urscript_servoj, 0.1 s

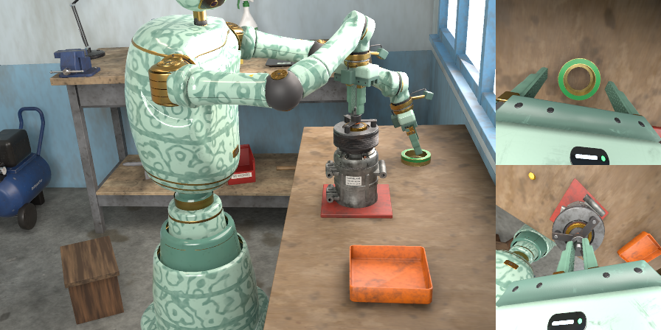R joints 98 19 -72 84 141 -139 -120, 522 -80 277, -1 -1 -100, 85 -52 0, 16. L joints 84 27 -88 60 87 -74 65, 679 234 57, 35 3 -94, 10 -99 0, 110. Torso joints 293. Base. Camera 680 -1615 797, -27 88 -40, 96 26 -7
servoj([1.7172, 0.3232, -1.2499, 1.4662, 2.4627, -2.4318, -2.0945]) # right
rq_move(218) # right
servoj([1.4585, 0.4787, -1.5429, 1.0526, 1.5229, -1.2970, 1.1344]) # left
rq_move(1) # left
set_torso([0.293])
set_base([0.000, 0.000, 0.0000])

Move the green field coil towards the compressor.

servoj([1.7338, 0.3239, -1.2716, 1.4570, 2.4569, -2.4009, -2.0253]) # right
rq_move(181) # right
servoj([1.4472, 0.4638, -1.5453, 1.0424, 1.5088, -1.2860, 1.1406]) # left
